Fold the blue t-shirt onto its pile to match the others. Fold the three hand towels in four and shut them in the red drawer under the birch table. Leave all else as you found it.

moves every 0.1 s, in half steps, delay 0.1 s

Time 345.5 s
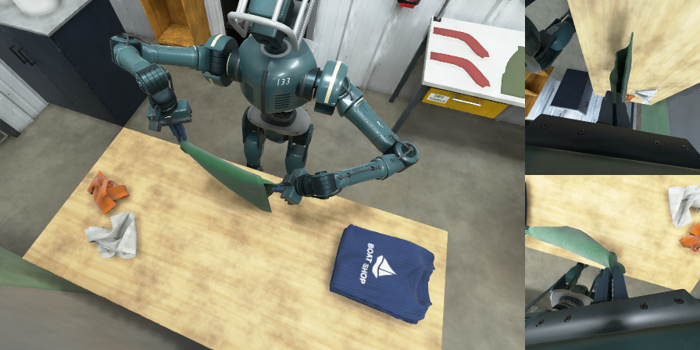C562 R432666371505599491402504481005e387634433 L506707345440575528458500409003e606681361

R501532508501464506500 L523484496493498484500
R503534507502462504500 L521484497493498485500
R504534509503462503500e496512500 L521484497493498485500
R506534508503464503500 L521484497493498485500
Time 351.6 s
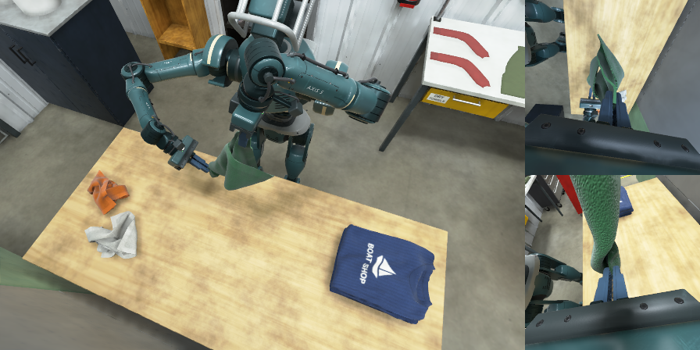C562 R445701362572564473464500407005e375670445 L485629339475597492466483408003e559618360

hold
R500502500499500498510
R500504500498500495517
R499508503495500489500
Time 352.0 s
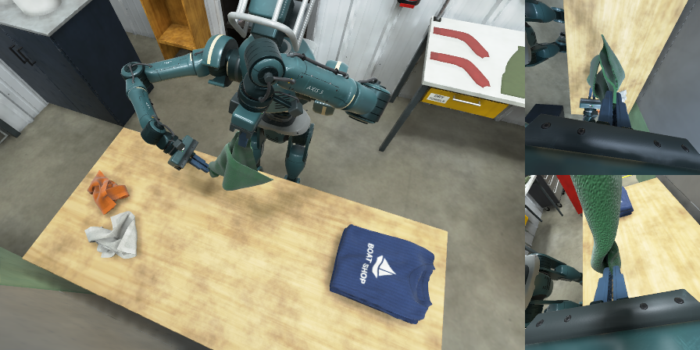C562 R446701362572564473464500407007e375670446 L485629339475597492466483408003e559618360

R498512501495500485512
R496520502494500483500
R494524501492500482506
R491530500492500482500
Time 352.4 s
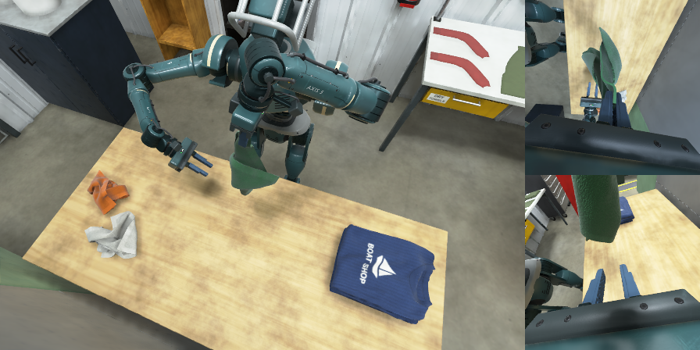C562 R445704362578555471465500406028e375674448 L485629339475597492466483407003e559618360

R489534500493500479505
R491534500493500479500
R493534499493500479500
R497532497494500481500
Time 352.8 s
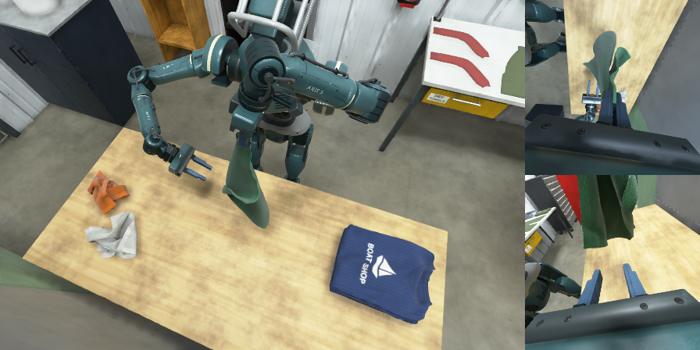C562 R443710362585541468465500406039e376680452 L485629339475597492466483407003e559618360

R499530498494500481500
R501530497491500480500
R498530496491500480500
R498530496494500481500
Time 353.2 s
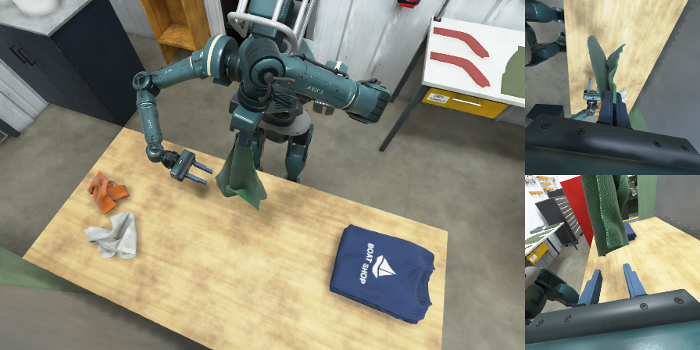C562 R443717362590527466465500406039e377688452 L485629339475597492466483407003e559618360

R500530496494500481500
R500530496493500479500
R500530496494500481500
R500526496494500483500
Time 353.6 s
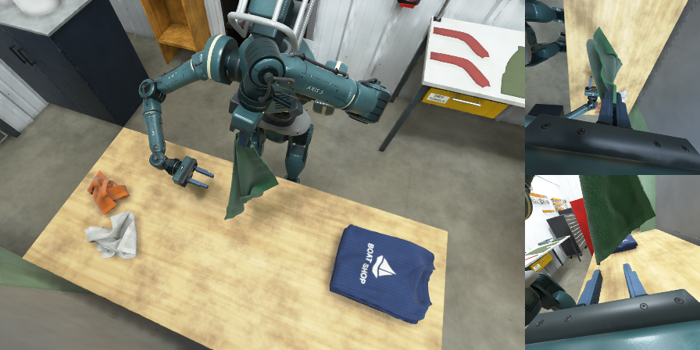C562 R442723361593511465465500406039e380696451 L485629339475597492466483407003e559618360

R498522496493500485500
R499518498494500487500
R499512498496500491500
hold
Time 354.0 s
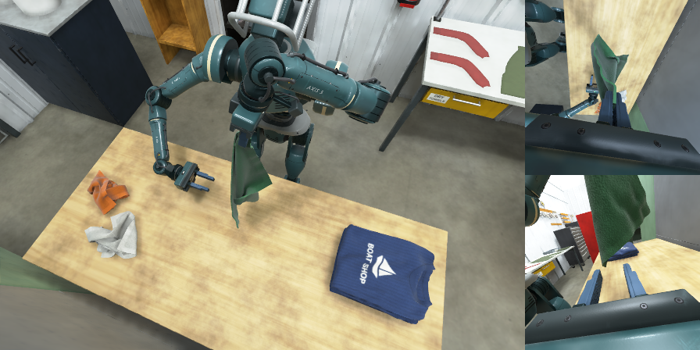C562 R442728360594499465465500406039e384703449 L485629339475597492466483408003e559618360

R500502500
hold
hold
hold
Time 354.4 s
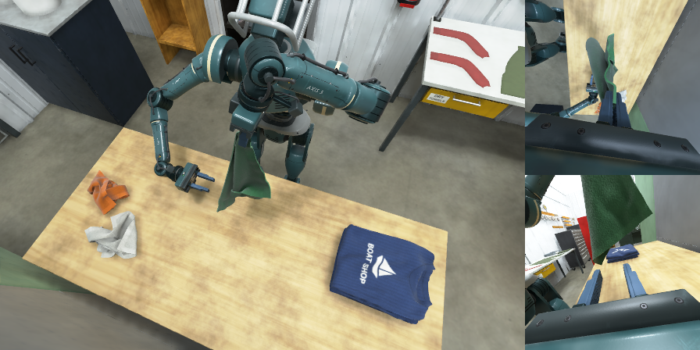C562 R442729360593496465465499406039e384704449 L485629339475597492466483408003e559618360

hold
hold
hold
hold
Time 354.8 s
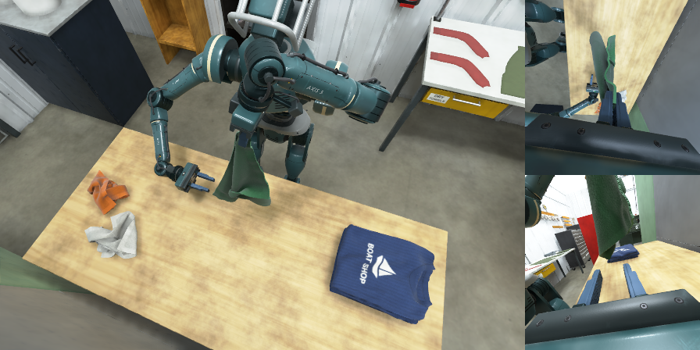C562 R442729360593497465465500406039e384704449 L485629339475597492466483408003e559618360

hold
hold
hold
hold
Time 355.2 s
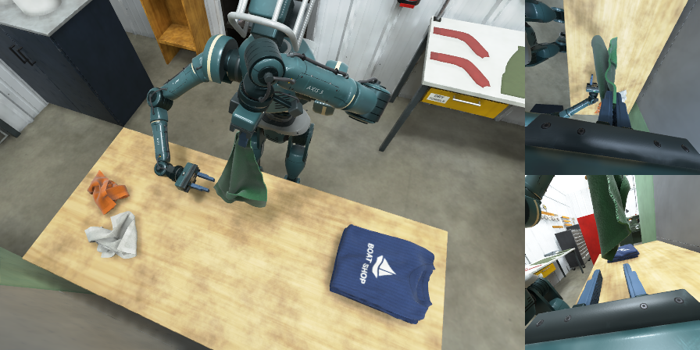C562 R442729360593497465465500406039e384704449 L485629339475597492466483408003e559618360

hold
hold
hold
hold
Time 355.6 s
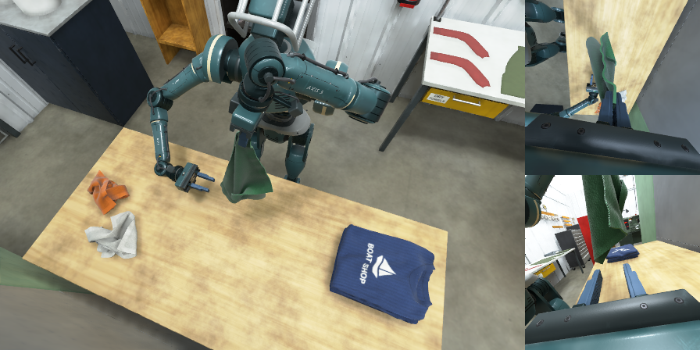C562 R442729360593497465465500406039e384704449 L485629339475597492466483408003e559618360

hold
hold
hold
hold
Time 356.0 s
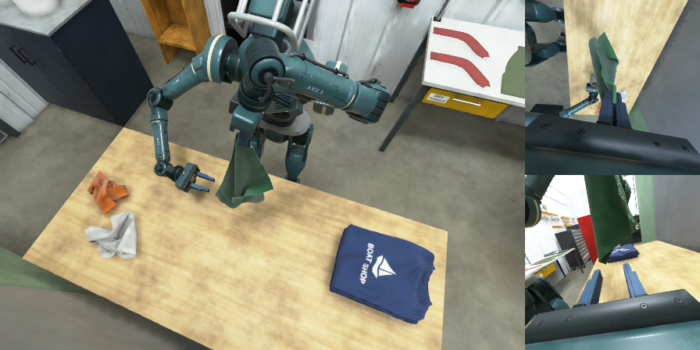C562 R442729360593497465465500406039e384704449 L485629339475597492466483408003e559618360

hold
hold
hold
hold
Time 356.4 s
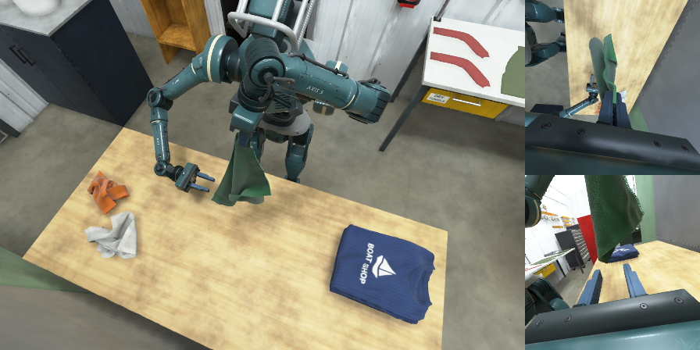C562 R442729360593497465465500406039e384704449 L485629339475597492466483408003e559618360

hold
hold
hold
hold
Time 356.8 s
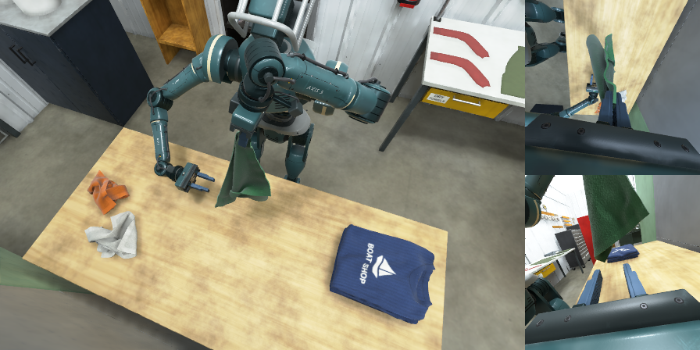C562 R442729360593497465465500406039e384704449 L485629339475597492466483407003e559618360

hold
hold
hold
hold
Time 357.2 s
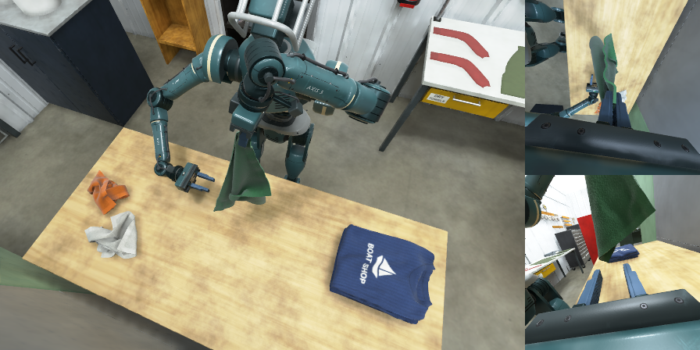C562 R442729360593497465465500406039e384704449 L485629339475597492466483408003e559618360

hold
hold
hold
hold
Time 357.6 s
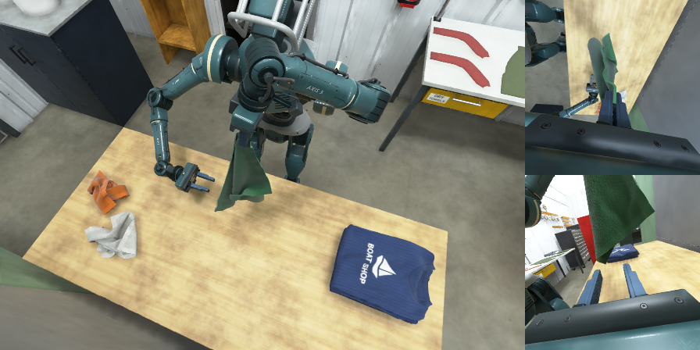C562 R442729360593497465465500406039e384704449 L485629339475597492466483408003e559618360

hold
hold
hold
hold
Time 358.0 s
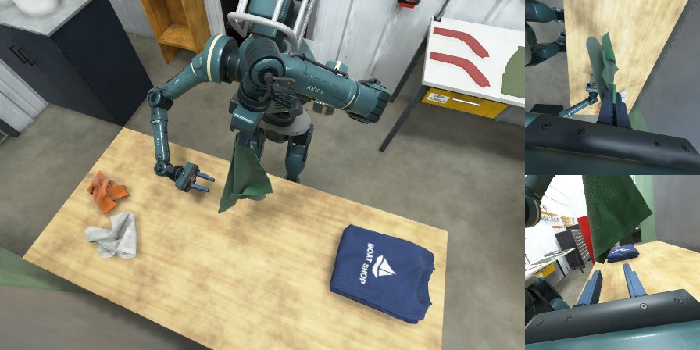C562 R442729360593497465465500406039e384704449 L485629339475597492466483408003e559618360

hold
hold
hold
hold
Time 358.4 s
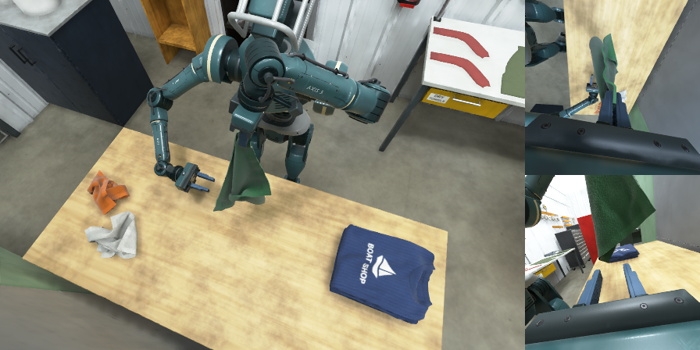C562 R442729360593497465465500406039e384704449 L485629339475597492466483408003e559618360

hold
hold
hold
hold
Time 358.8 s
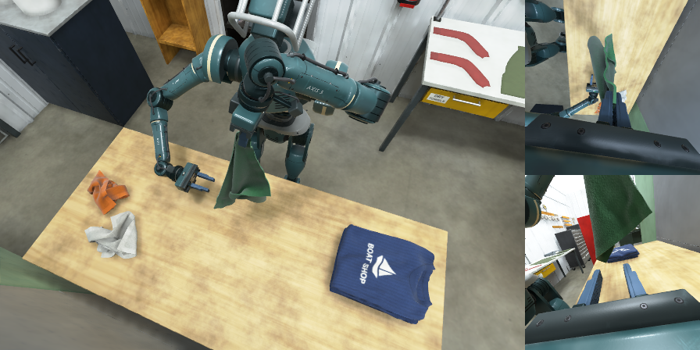C562 R442729360593497465465500406039e384704449 L485629339475597492466483408003e559618360

hold
hold
hold
hold
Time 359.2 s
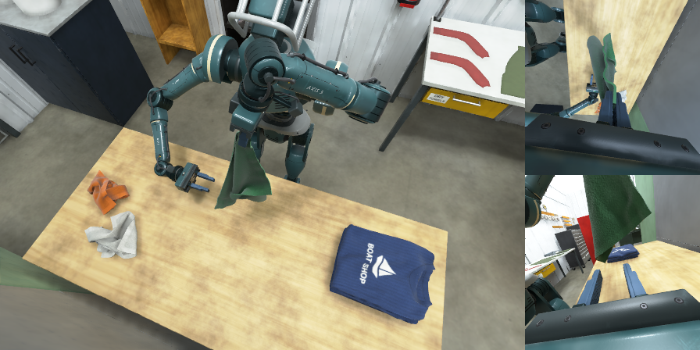C562 R442729360593497465465500406039e384704449 L485629339475597492466483408003e559618360

hold
hold
hold
hold
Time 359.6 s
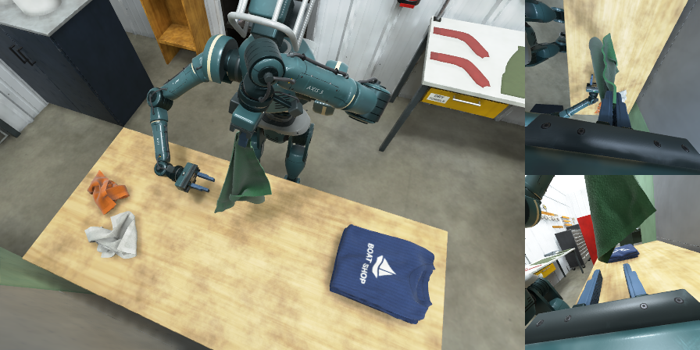C562 R442729360593497465465500406039e384704449 L485629339475597492466483408003e559618360

hold
hold
hold
hold
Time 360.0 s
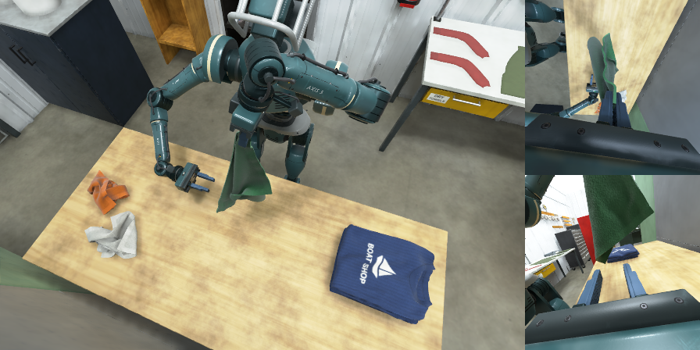C562 R442729360593497465465500406039e384704449 L485629339475597492466483408003e559618360

hold
hold
hold
hold
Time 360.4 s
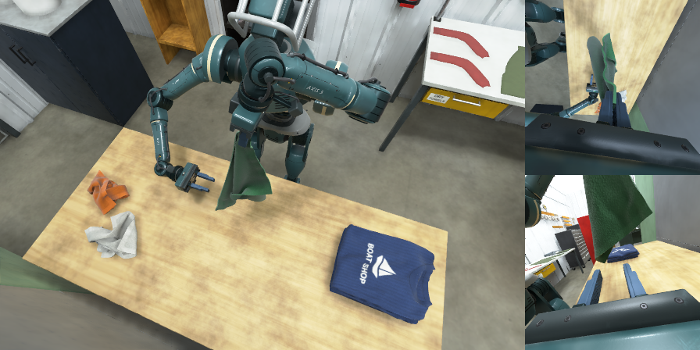C562 R442729360593497465465500406039e384704449 L485629339475597492466483408003e559618360

hold
hold
hold
hold
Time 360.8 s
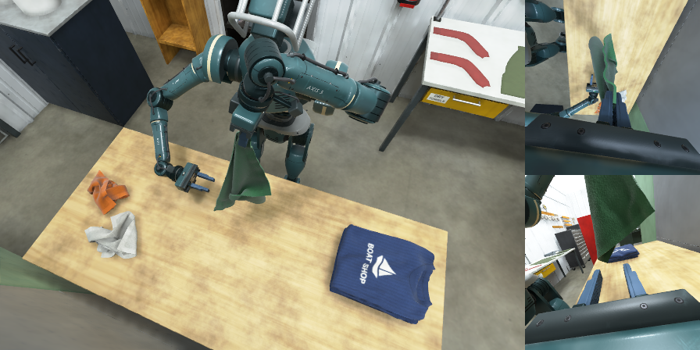C562 R442729360593497465465500406039e384704449 L485629339475597492466483408003e559618360

R500498500 L498498501500502500500
R499494498501500502500 L498498501500504500500
R497490499 L500500500500508500500
R496488500502500504500 L500500500498512501500
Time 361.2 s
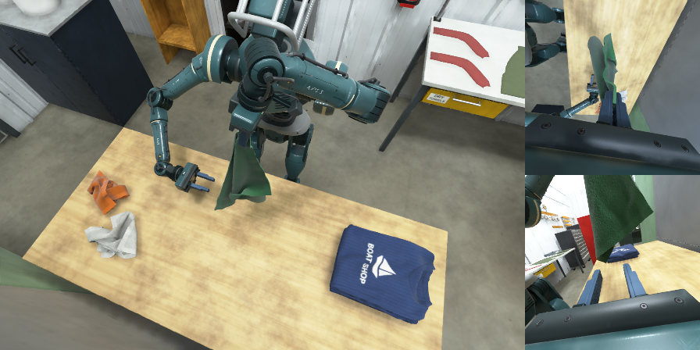C562 R442728360594497465465500406039e384704449 L485629339475597492465483408003e558618360

R496486500502500504500 L500500500498514501500
R496484500502500505500e490480498 L500500500500516500500
R496484500502498505500 L500498500500518500500
R493484499 L500498500500518500500
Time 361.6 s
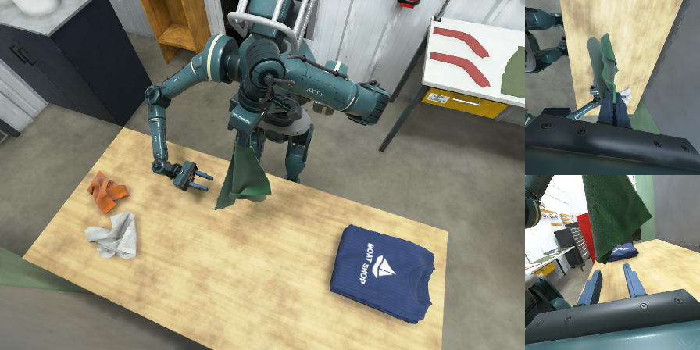C562 R441725360594500465465500406039e383701450 L485629339475597494456483412003e558619359

R496484500502500504500 L498500501500518500500
R495482498502500505500 L498500501500518500500
R493482499 L500500500500518500500
R493484499502500504500 L500500500500518500500
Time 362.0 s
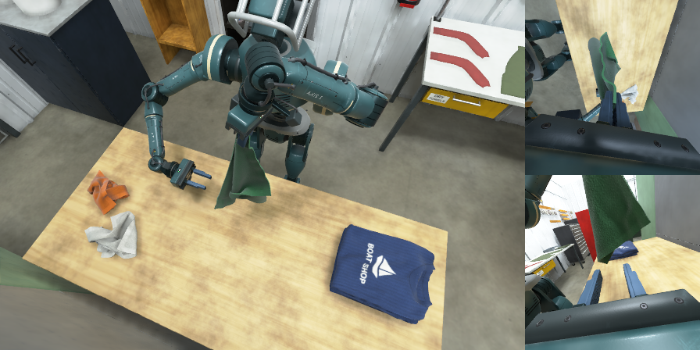C562 R440722360594504465465500406039e381697450 L485629339474597497445483419003e557620358

R496484500502498505500 L500500500500518500500e499498503
R496484500502498505500 L500498500500516500500
R496484500500500504500 L500498500500516500500e501494506
R493484499500500504500 L500500500500518500500
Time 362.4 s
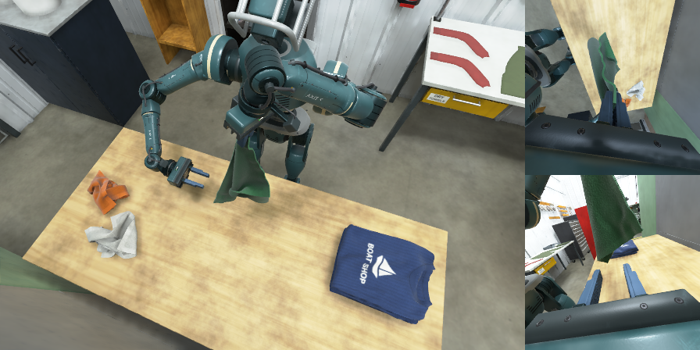C562 R439718359594508466466500406039e380695450 L485629339474597501435483426003e556620358

R494484501502500504500 L500500500500518500500
R496482500502498504500 L500500500500518500500
R496482500502498505500 L500500500500518500500
R495484498502500505500 L500500500500518500500e496498502
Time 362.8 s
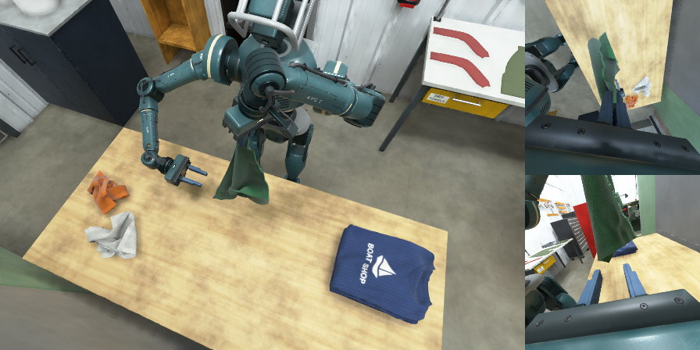C562 R438715359594511467467500406039e379692451 L485629339474597504426483435003e556620358

R495484498502500504500 L500498500500518500500
R496484500502500504500 L500498500500516500500e496494506
R494482501502500504500 L500500500500516500500
R494482501502500505500 L500500500500518500500e495494504
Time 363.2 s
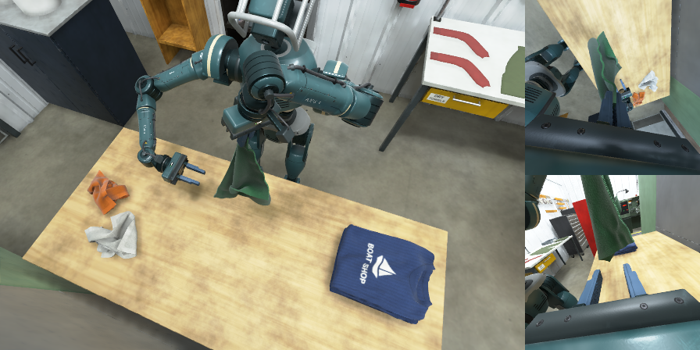C562 R437711359593515467467500406039e378690451 L485629339475597508418483445003e554619359

R496486500 L500500500500516500500
R496488500502498504500 L500498500500514500500
R497490499 L500500500500510500500
R497492499501500502500 L500500500500508500500
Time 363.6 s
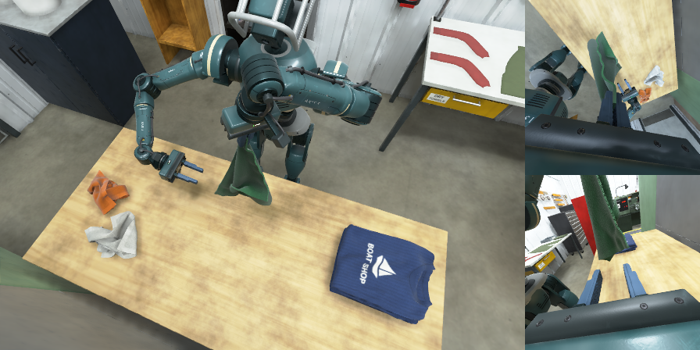C562 R436708359593518468467500405039e377687451 L485628339476597510412483455003e553619359

hold
hold
hold
hold
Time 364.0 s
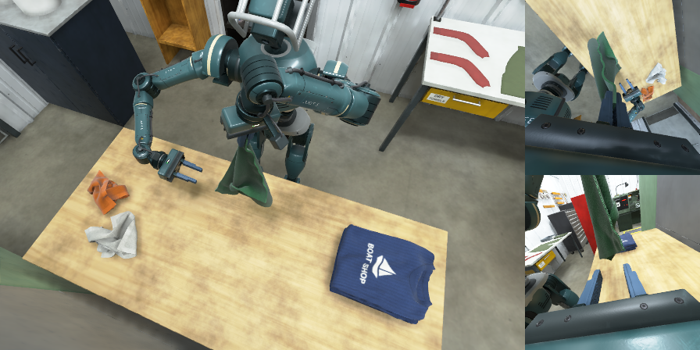C562 R435707359593519468467501405039e377687451 L485628339476597511411483458003e553619359

hold
hold
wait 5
R504498494501498502500
R507496486499496503500
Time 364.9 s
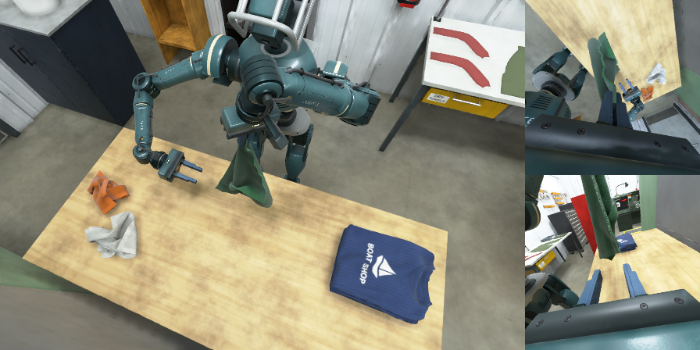C562 R435707359593519468468501405039e377687451 L485629339476597511411483458003e553619359

R514496478500494504500
R519496474502492504500
R524494470502492505500
R528496470501490506500
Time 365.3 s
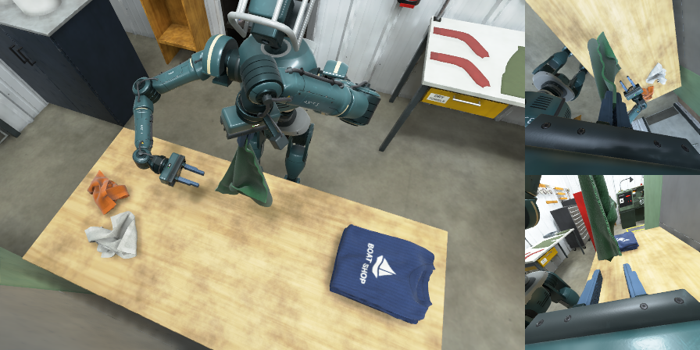C562 R438706354594522473472500404039e378687445 L485629339477597511411483458003e553619359

R533498472501488506500
R535502475501490506500e514490452
R535502480501492506500e512492464
R537502485500494504500e511496471
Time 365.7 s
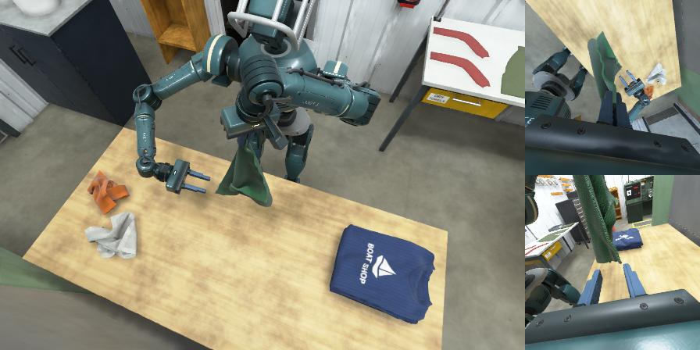C562 R445706349594526480480500402039e381687434 L485629339477597511411483458003e553619359

R541506488e512506477
R539508489500500500497
R538512492
R533512496
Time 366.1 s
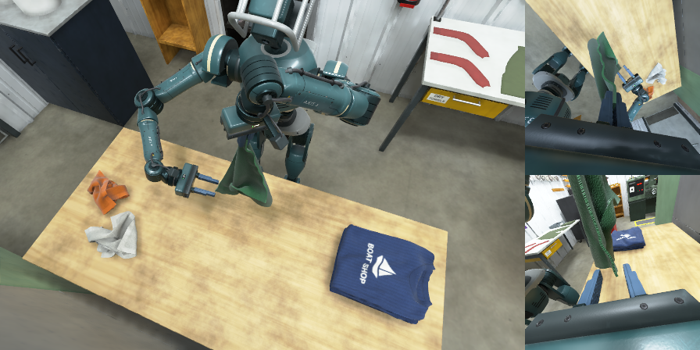C562 R454707346594527482482500402036e384687429 L485629339476597511411483458003e553619359

R526510499
R518506501
R511504500
hold
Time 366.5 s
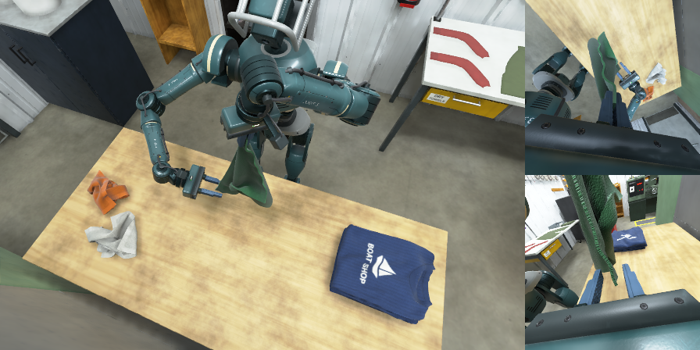C562 R459709346594527482481500402036e385689427 L485629339476597511411483458003e553619359

hold
hold
R498500501500500500465
hold
hold
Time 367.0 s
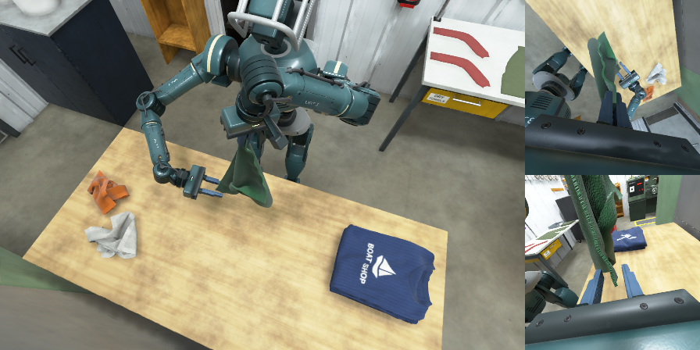C562 R459710346594527482481500402029e385689427 L485629339476597511411483458003e553619359

hold
hold
hold
hold
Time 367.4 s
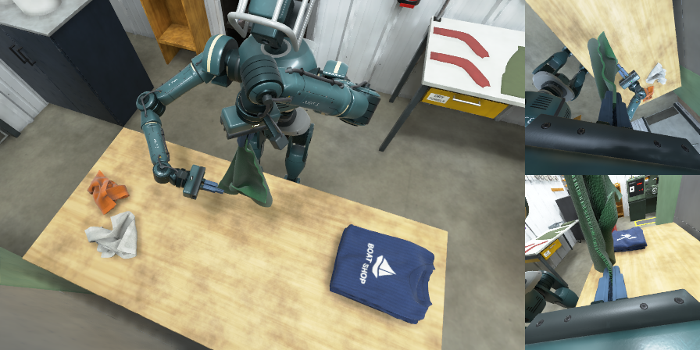C562 R459710346594527482481500402004e385689427 L485629339476597511411483458003e553619359

hold
hold
hold
hold
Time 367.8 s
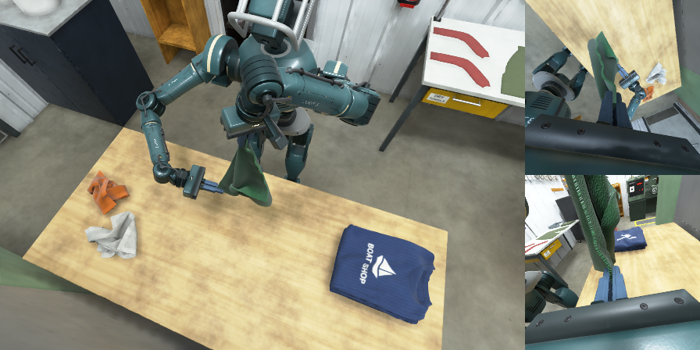C562 R459710346594527482481500402004e385689427 L485629339476597511411483458003e553619359

hold
hold
hold
hold
hold
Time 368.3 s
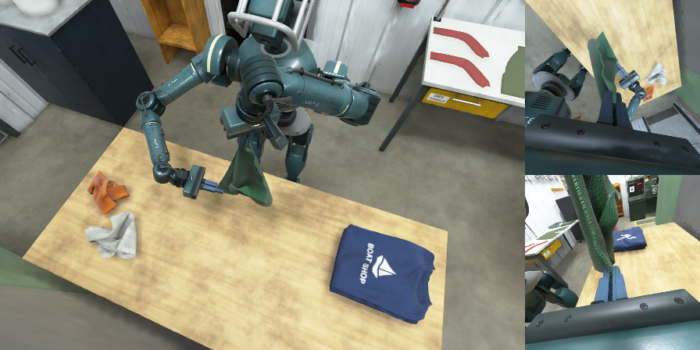C562 R459709346594527482481500402004e385689427 L485629339476597511411483458003e553619359

hold
hold
hold
R494502507500500504500 L509506500500498500500
R490502516502502510500 L520516500502494499500
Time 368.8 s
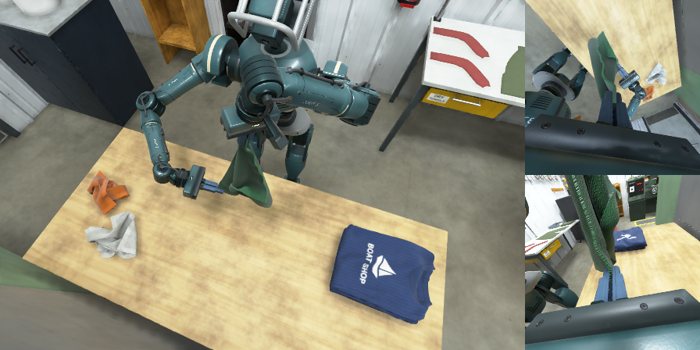C562 R459710346594528482481500402004e385689427 L485629339477597511411483457003e553619359

R481502526505502515500 L530526499502488499500
R475504533505504520500 L539534500503486497500
R469504538504504524500 L548544498503482497500
R468504541506504528500 L551550501503480497500e571522492
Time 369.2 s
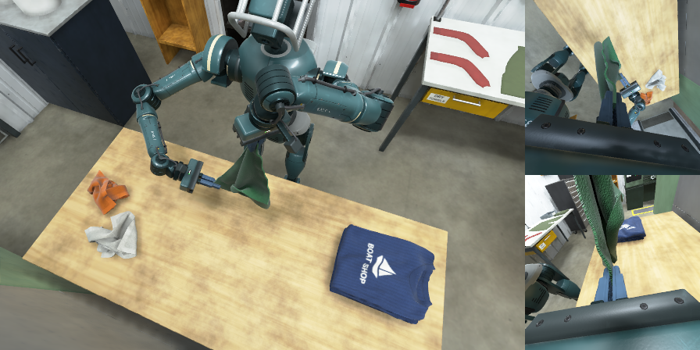C562 R454710352590540481479500402003e382685432 L492635339477597510415485449003e561622357

R468504541507504530500 L549554502503478497500e569522497
R470504540509504529500 L548556505505478496500e565526499
R472500539508504527500 L546560505505480498500e561532499
R474496536508504527500 L544562504505480498500e560532501
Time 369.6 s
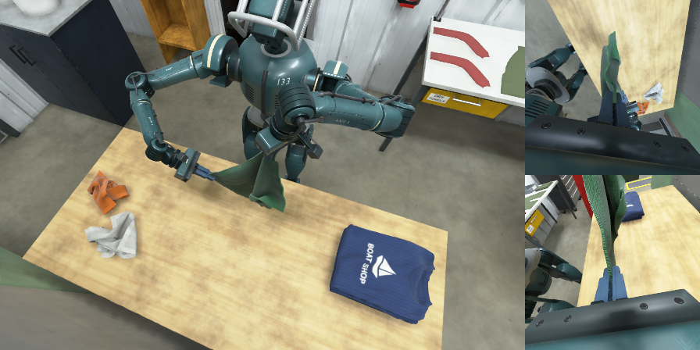C562 R448711360579559481476500403003e377676440 L502647340478597509424488436003e576627356

R475492533508504527500 L543562507505480498500
R475486533508504527500 L541564508505480498500
R479484531507506525500 L539566509505480498500
R482484528507506525500 L535566510504480498500
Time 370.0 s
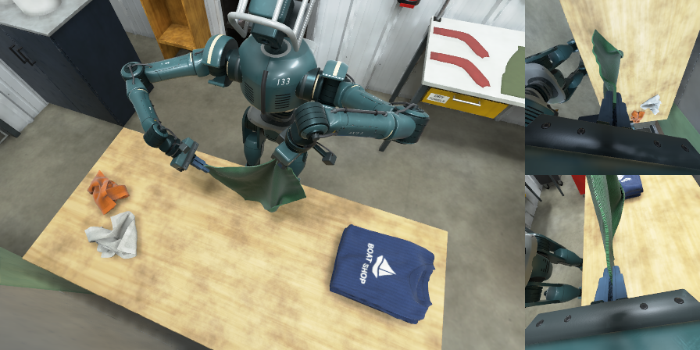C562 R443709367564574482473500404003e376670445 L511660341478597509434492426003e588635356

R487484525507504525500 L532566512504480498500e545528513
R492482526510504526500 L527568512505480498500e542526514
R494482525510504526500 L524570513505480498500
R495482524509504525500e503468492 L524570513504480498500
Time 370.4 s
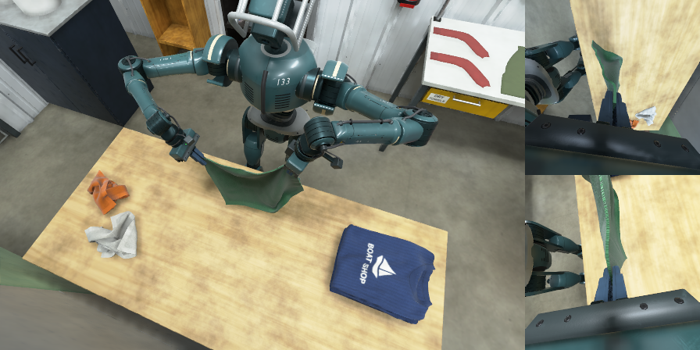C562 R440706373548586484469500405003e375664446 L517675344478597509445495417003e598641359

R497480523508504523500 L522570514504480498500
R497478523509504525500 L520570515504482500500
R498480521508504523500 L517566512504484500500
R499482518508504518500 L512558512504484498500
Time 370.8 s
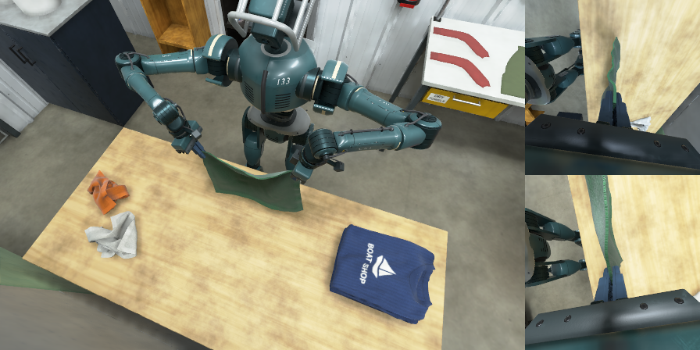C562 R439702378532594488466500406003e376658444 L522690347477597508457498410003e605648361

R499486513506502513500 L509542509504488498500
R500490509504502509500 L505528506502492499500
L502514504
R500498500501500502500
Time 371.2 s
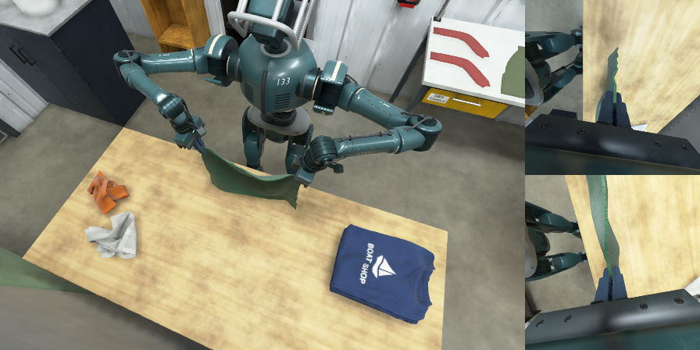C562 R439699381523597492464500407003e377654441 L523698349477597508464500407003e608652362

hold
hold
hold
hold
